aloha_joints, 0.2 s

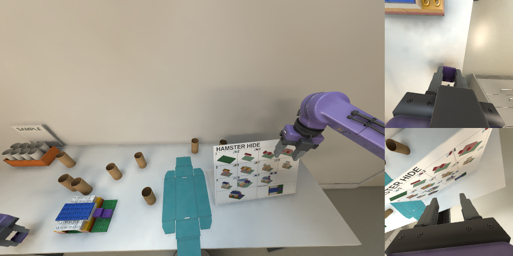R joints 127 80 68 116 -34 -126 -85, 421 -356 308, 0 0 -100, -26 -97 0, 51. L joints 129 126 51 91 -80 -102 -94, 249 671 52, 0 1 -100, -99 15 0, 30. Torso joints 794. Base. Camera 133 -2 716, 74 -2 -68, -3 -100 0
[2.249, 2.197, 0.898, 1.580, -1.398, -1.784, -1.636, 0.32, 2.217, 1.392, 1.195, 2.024, -0.585, -2.192, -1.479, 0.55, 0.794, 0.000, 0.000, 0.000]

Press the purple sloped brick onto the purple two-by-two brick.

[2.167, 2.209, 0.973, 1.789, -1.320, -1.881, -1.406, 0.22, 2.216, 1.392, 1.195, 2.024, -0.586, -2.192, -1.479, 0.55, 0.794, 0.000, 0.000, 0.000]
